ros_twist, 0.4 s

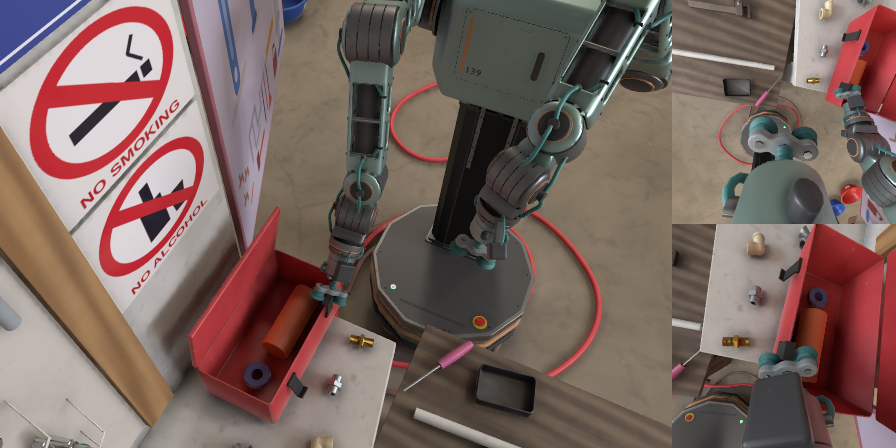R 654 -152 114, 66 0 -75, 42 -83 37, 40. L 583 83 342, 12 -12 -99, -4 -99 12, 40. Camera 1156 113 1164, -52 -26 -81, -44 90 0

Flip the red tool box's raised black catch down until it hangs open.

right_twist: {linear: {x: 0.003, y: 0.008, z: 0.003}, angular: {x: -0.44, y: -0.02, z: 0.50}}
right_gripper: {position: 0.040}
left_twist: {linear: {x: 0.000, y: 0.000, z: 0.000}, angular: {x: 0.00, y: 0.00, z: 0.00}}
left_gripper: {position: 0.040}
